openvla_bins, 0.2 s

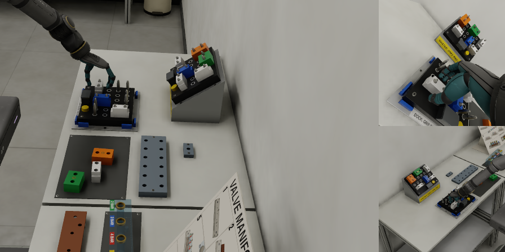R -289 -136 1659, -8 83 55, 100 5 7, 47, tips 13 9 105, 18 68 106, 4 69 105. Base. Camera 880, 8 -83 -55

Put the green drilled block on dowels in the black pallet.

134 126 115 128 128 128 149 128 128 128 128 128 128 128 128 128 128 128 128
